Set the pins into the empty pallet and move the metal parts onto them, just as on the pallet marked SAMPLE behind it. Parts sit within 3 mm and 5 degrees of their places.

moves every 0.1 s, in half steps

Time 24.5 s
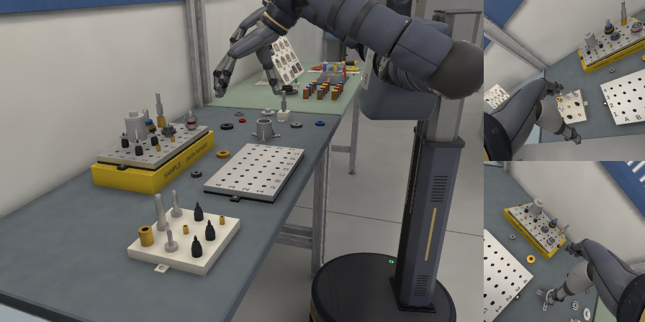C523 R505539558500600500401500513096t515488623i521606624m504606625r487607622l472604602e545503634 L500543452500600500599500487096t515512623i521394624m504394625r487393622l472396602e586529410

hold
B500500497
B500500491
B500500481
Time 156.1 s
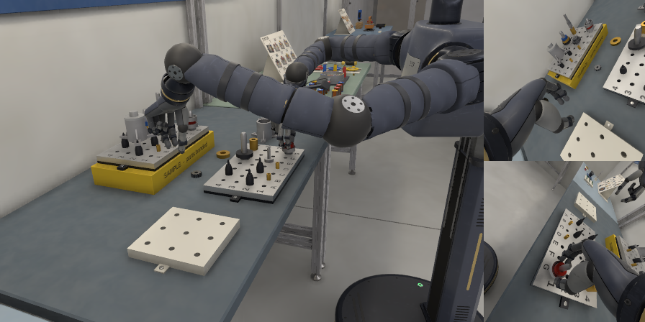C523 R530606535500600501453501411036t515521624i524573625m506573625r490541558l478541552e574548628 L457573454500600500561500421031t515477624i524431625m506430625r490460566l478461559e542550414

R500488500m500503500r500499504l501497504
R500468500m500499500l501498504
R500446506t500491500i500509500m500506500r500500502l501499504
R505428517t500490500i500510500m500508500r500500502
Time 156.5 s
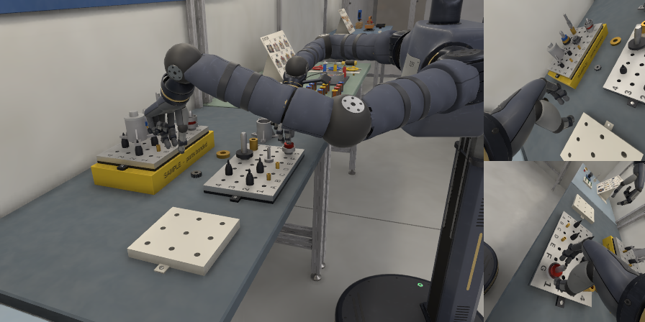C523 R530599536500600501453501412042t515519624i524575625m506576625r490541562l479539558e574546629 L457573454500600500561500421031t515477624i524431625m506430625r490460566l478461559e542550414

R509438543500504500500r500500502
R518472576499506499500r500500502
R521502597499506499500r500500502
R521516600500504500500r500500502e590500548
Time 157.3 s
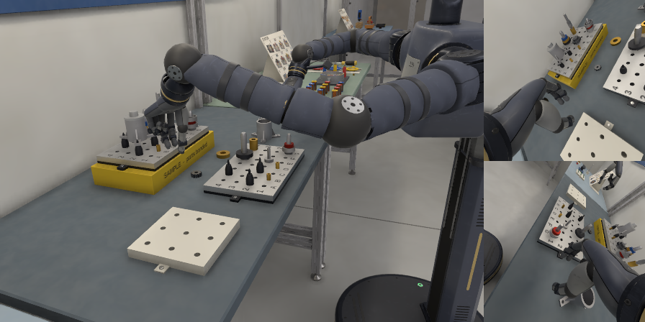C523 R538597572500600501447500415058t515510624i524583625m506584625r490541566l479539559e608544646 L457573454500600500561500421031t515477624i524431625m506430625r490460566l478461559e542550414

R521526600500506500500
R521524597500506500500
R521524597501506499500
R521524597501504499500
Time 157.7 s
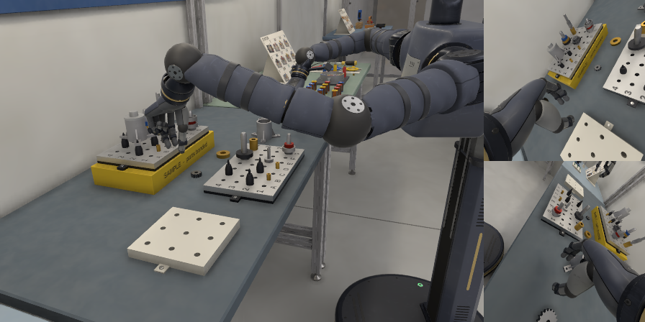C523 R542602594500600500443500418058t515510624i524583625m506584625r490541566l479539559e625544648 L457573454500600500561500421031t515477624i524431625m506430625r490460566l478461559e542550414

R519526596500504500500
R517530590500506500500
R514532571
R511530544500502500500
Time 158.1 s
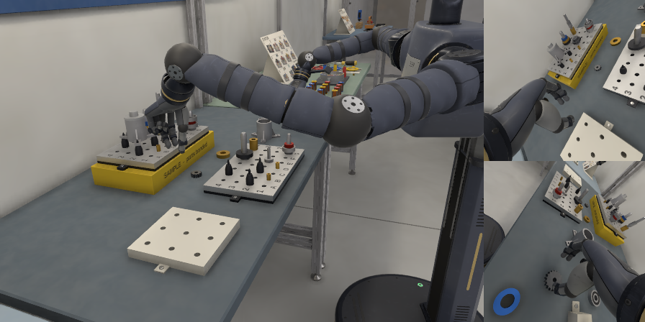C523 R546609614500600500440500420058t515510624i524583625m506584625r490541566l479539559e634543648 L457573454500600500561500421031t515477624i524431625m506430625r490460566l478461559e542550414

R506520522
R501508507
R500502500
hold
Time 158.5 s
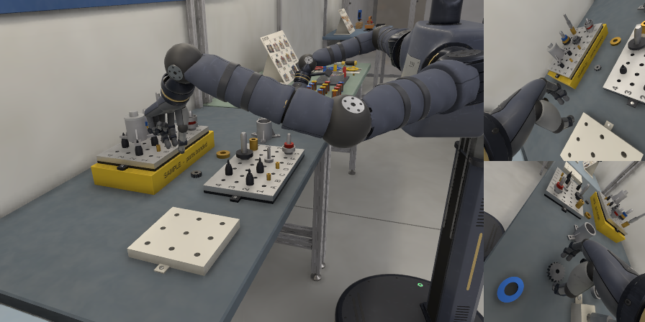C523 R547611616500600500440500420058t515510624i524583625m506584625r490541566l479539559e634543648 L457573454500600500561500421031t515477624i524431625m506430625r490460566l478461559e542550414

hold
R500514500
R500528500t500504500i500497500m500496500
R500528500t500505500i499498500m500498500
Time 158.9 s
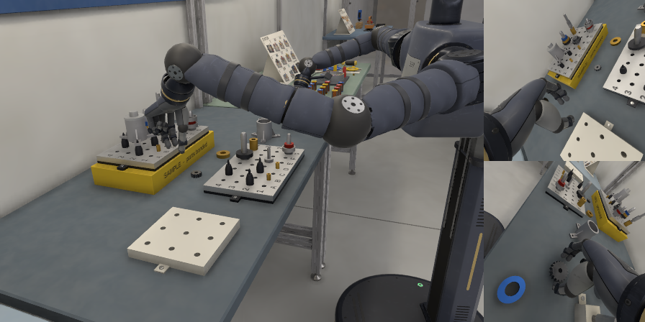C523 R547615616500600500440500420057t515511624i524582625m506583625r490541566l479539559e633543648 L457573454500600500561500421031t515477624i524431625m506430625r490460566l478461559e542550414

R499522501t500503500i500497500m500497500
R500512500t500503500i500498500
Rt499500500i500499500
Rt500504500i500495500m500495500
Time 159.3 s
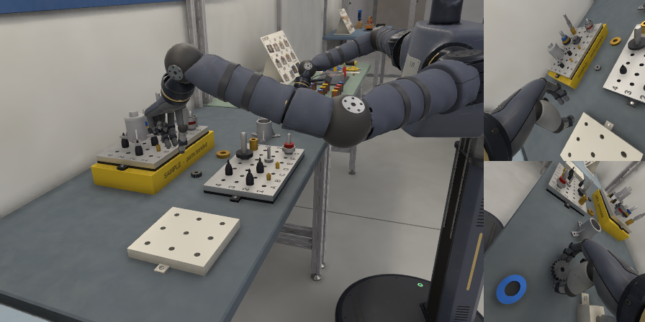C523 R547617616500600500440500420051t515514624i524580625m506580625r490541566l479539559e632543648 L457573454500600500561500421031t515477624i524431625m506430625r490460566l478461559e542550414

hold
Rt500505500i500495500m500495500
Rt500504500i500495500m500496500
Rt500499500i500495500m500501500
Rt500501500i500499500m500499500
Rt500506499i499498499m500498499r500500499l500500499
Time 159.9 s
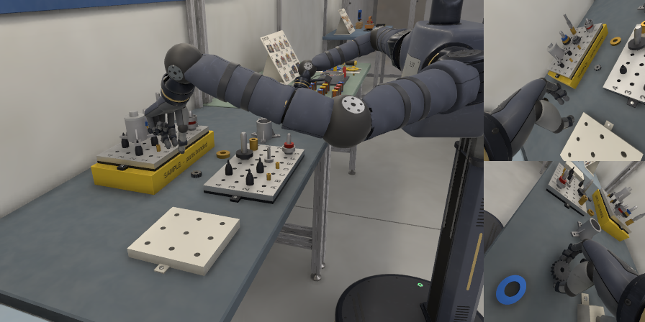C523 R547617616500600500440500420045t515515624i524575625m506575625r490541566l479539559e632543648 L457573454500600500561500421031t515477624i524431625m506430625r490460566l478461559e542550414

Rt501511499i499497499m500496499r500500497l501500497
Rt501510499
Ri500496500m500496499r500500497l501501497
Rr500500497l501500497
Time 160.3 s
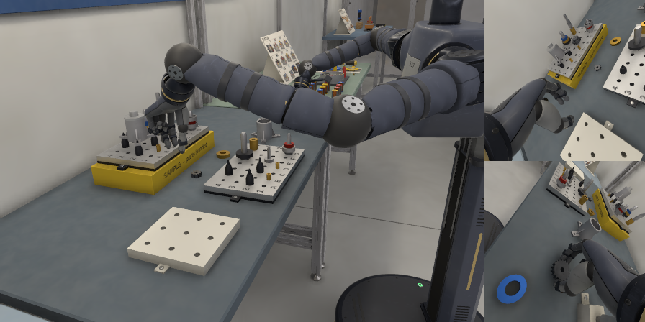C523 R547617617500600500440500420043t515517624i524575625m506575625r490540562l479539556e633543648 L457573454500600500561500421031t515477624i524431625m506430625r490460566l478461559e542550414

Rl500500498
Rt500509499r500500497l500500498
R499494496
R498482489r500501497l500501498
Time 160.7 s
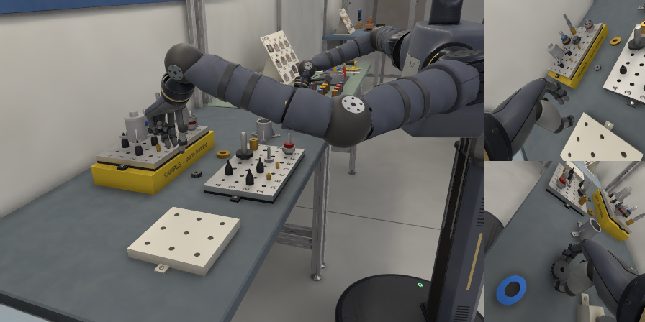C523 R546616616500600500440500420043t515517624i524575625m506575625r490540559l479540553e633543648 L457573454500600500561500421031t515477624i524431625m506430625r490460566l478461559e542550414

R489470467500502500500
R479464438
R470464416500502500500r500501498l500501499
R468470408e448504502
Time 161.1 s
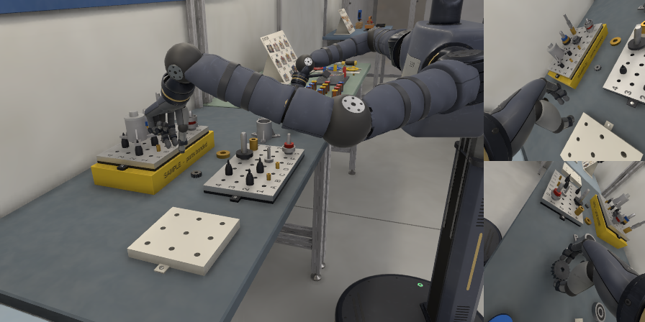C523 R541609601500600500439500421043t515517624i524575625m506575625r490542557l478541552e628544648 L457573454500600500561500421031t515477624i524431625m506430625r490460566l478461559e542550414

R465474405500502500500e436502498
R465474405500504500500r499501499l500501499e431502495
R466476404e428502492
R468476402499502501500
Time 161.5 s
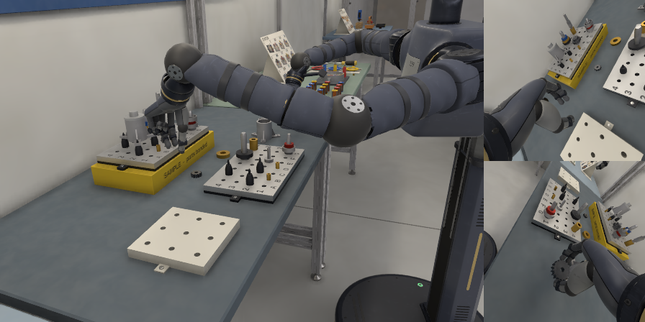C523 R534604580500600500437500422043t515517624i524575625m506575625r490543556l478542551e613545647 L457573454500600500561500421031t515477624i524431625m506430625r490460566l478461559e542550414

R468476402499504501500
R466474404500504500500
R466474404
R466476404500502500500e411494462
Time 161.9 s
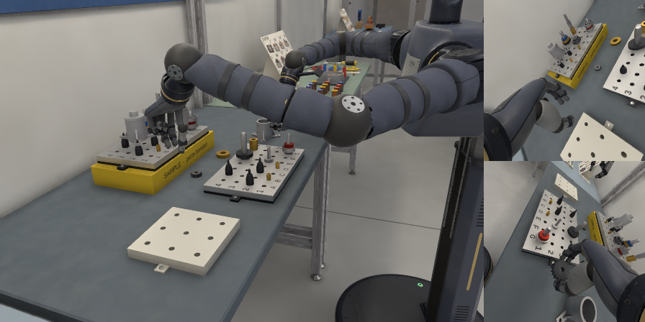C523 R527599559501600500436501423043t515517624i524575625m506575625r490543556l478542551e593545641 L457573454500600500561500421031t515477624i524431625m506430625r490460566l478461559e542550414

R466476404499504501500e412488453
R468476405
R468476405500502500500
R465476405500504500500
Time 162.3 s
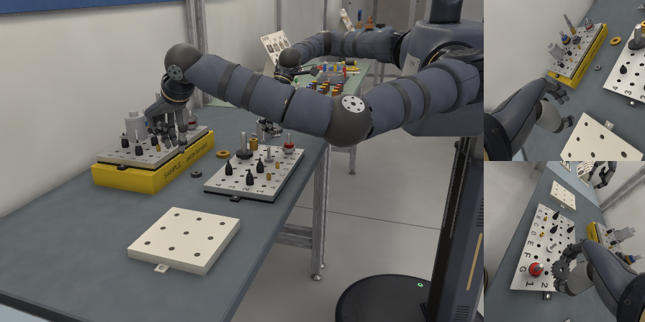C523 R519594537501600500434501425043t515517624i524575625m506575625r490543556l478542551e574543629 L457573454500600500561500421031t515477624i524431625m506430625r490460566l478461559e542550414

R468486408
R472502412e438498432
R478514434499502501500
R487520465
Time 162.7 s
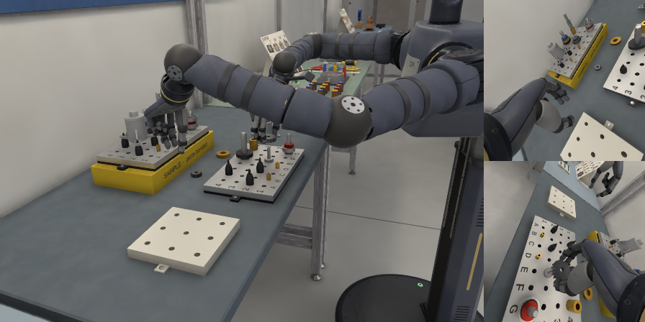C523 R513595520501600500433500426043t515517624i524575625m506575625r490543556l478542551e560543614 L457573453500600500561500421031t515477624i524431625m506430625r490460566l478461559e542550414

R496520490
hold
hold
hold
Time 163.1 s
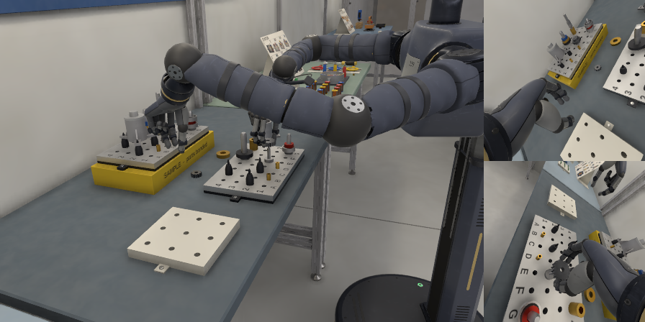C523 R513597520500600500433500426043t515517624i524575625m506575625r490543556l478542551e559545613 L457573454500600500561500421031t515477624i524431625m506430625r490460566l478461559e542550414

hold
R503506500500502500500
R504516502500502497500
R503522503
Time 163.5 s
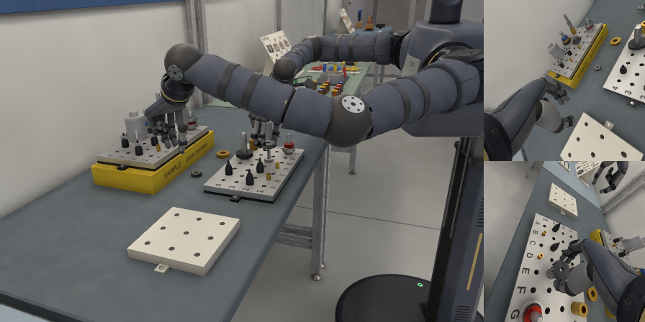C523 R513599520501600500432501427043t515517624i524575625m506575625r490543556l478542551e559546613 L457573454500600500561500421031t515477624i524431625m506430625r490460566l478461559e542550414

R500524500
R500534500
R500542500t501507500m500497500
R501532499t500502500i500499500m500499500
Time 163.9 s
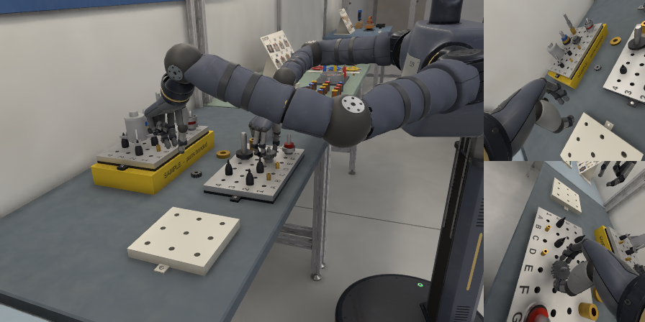C523 R513607520502600500432501427043t515517625i524575625m506575625r490543556l478542551e560550612 L457573454500600500561500421031t515477624i524431625m506430625r490460566l478461559e542550414

R500518500t500499500i500501500m500501500
Rt500498500i500502500m500502500
Rt500497500i500504500m500503500
Rt500496500i500505500m500504500
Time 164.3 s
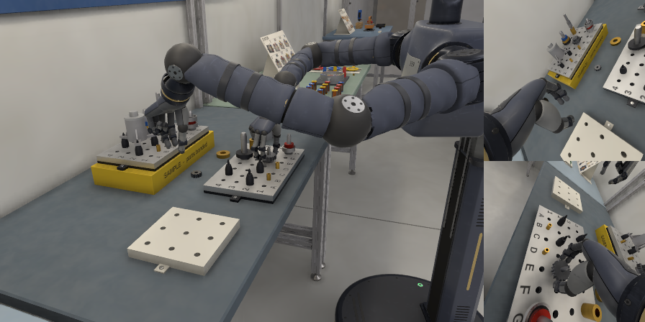C523 R513609520501600500432501427049t515514625i524578626m506577625r490543556l478542551e560551612 L457573454500600500561500421031t515477624i524431625m506430625r490460566l478461559e542550414

Rt500496500i500506500m500506500r500499504l500498504
Rl500499503
Rr500498507l501498506
R503496500r500499504l501500503
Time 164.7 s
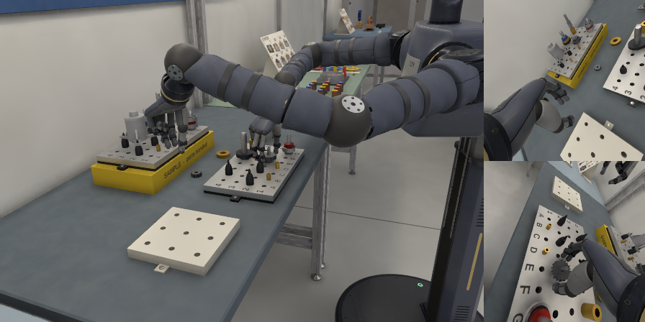C523 R513609520501600500432501427057t515511625i524583626m506583625r490541561l478540556e560551612 L457573454500600500561500421031t515477624i524431625m506430625r490460566l478461559e542550414

R501480499r500500502l500500503
R500458503t500501500r500500504l501499503e501470507
R500444524t500505500i499498500m500498500r500500503
R501444548t500503500r500500503l501499502
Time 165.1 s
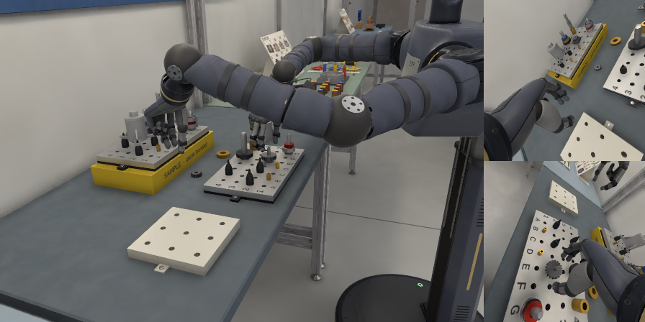C523 R513599524501600500432501427054t515513625i524582626m506582625r490540565l479539559e561546614 L457573453500600500561500421031t515477624i524431625m506430625r490460566l478461559e542550414

R502462577500498500500t500503500i500498500m500498500
R501484596t500499500i501500500m499500500
R502496603500498500500t500499500i500499500m500499500
R502500603500496500500e567496558
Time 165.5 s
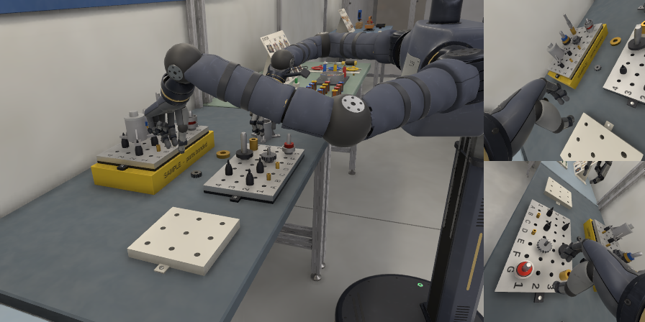C523 R514596545501600500433500426052t515513625i524581626m506581625r490541566l479539560e572544627 L457573454500600500561500421031t515477624i524431625m506430625r490460566l478461559e542550414

R502500603
R502500603
R502502603500498500500
R501502605
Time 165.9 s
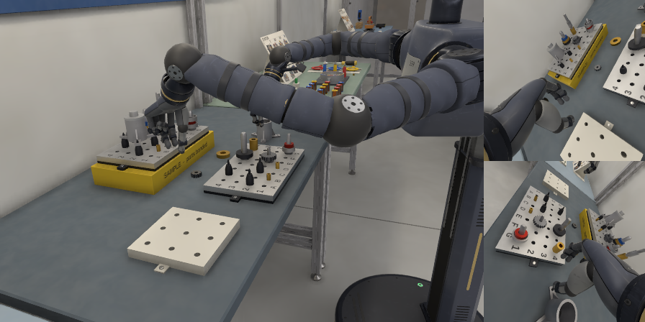C523 R514596568500600499434500425052t515513625i523580626m506580625r490541566l479539560e587545638 L457573454500600500561500421031t515477624i524431625m506430625r490460566l478461559e542550414

R501502605501498499500
R502502603501496499500
R502500603e547498519
R502500603500498500500e540496515
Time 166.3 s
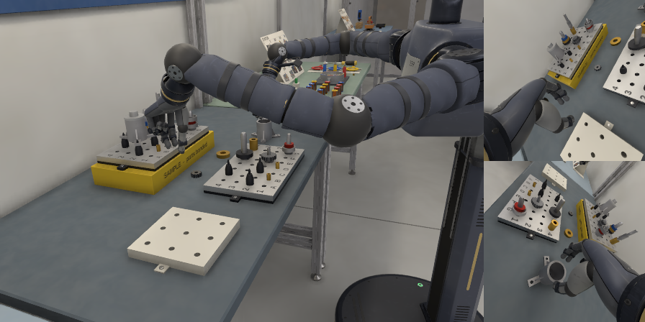C523 R514596588501600500436500423052t515513625i523580626m506580625r490541566l479539560e598545643 L457573454500600500561500421031t515477624i524431625m506430625r490460566l478461559e542550414

R501500605e532494511
R502502603500498500500
R502500603
R502502603503498500500
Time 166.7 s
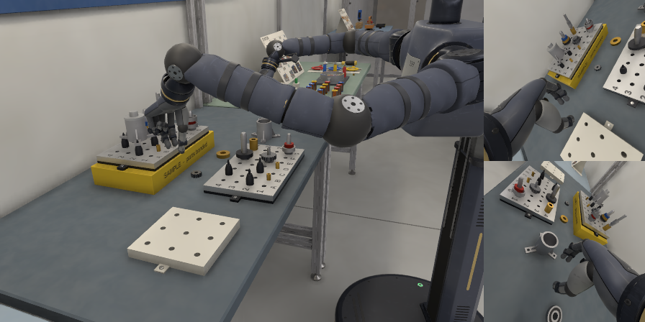C523 R514596614500600499437500422052t515513625i523580626m506580625r490541566l479539560e605545645 L457573454500600500561500421031t515477624i524431625m506430625r490460566l478461559e542550414

R502508603503498500500
R502520598500498500500
R500544581500498500500
R500564559
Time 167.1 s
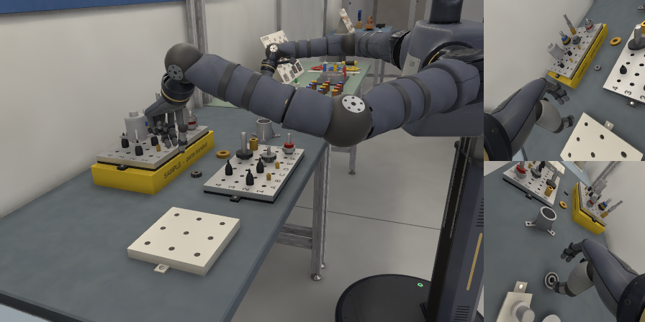C523 R515604634500600499438500421052t515513625i523580626m506580625r490541566l479539560e605547645 L457573454500600500561500421031t515477624i524431625m506430625r490460566l478461559e542550414

R500560533503498500500
R501544510
R501522499
R500506497500500500500
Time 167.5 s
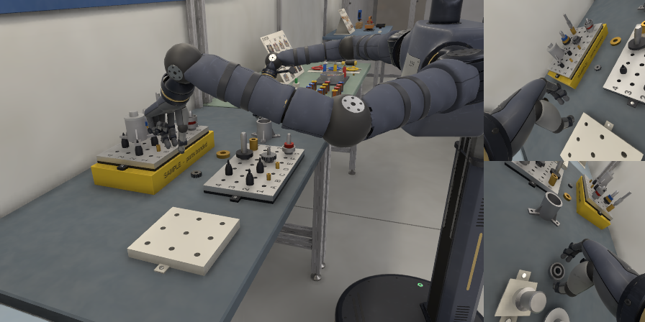C523 R515611636500600500439500421052t515513625i523580626m506580625r490541566l479539560e603550644 L457573454500600500561500421031t515477624i524431625m506430625r490460566l478461559e542550414

hold
R500500500
R500502500
R499514501e496498498
R497526500t500504500i500497500m500497500e492504497
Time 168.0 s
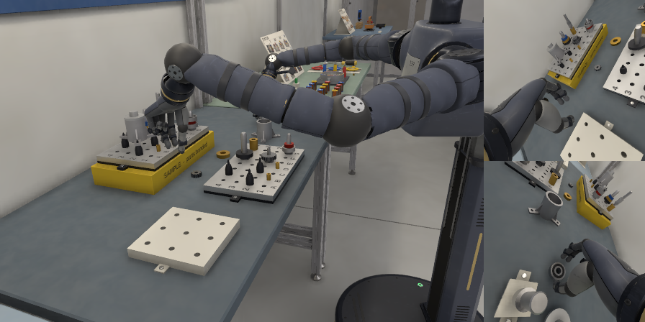C523 R515613636500600500439500421052t515513625i523580626m506580625r490541566l479539560e602550644 L457573454500600500561500421031t515477624i524431625m506430625r490460566l478461559e542550414

R497528500i500498500m500498500r500500499e492506497
R500522500t500503500i500497500m500498500r500499500
R501510501t500503500m500498500
Rt500507499i500496499m500496499r500500498l500501498
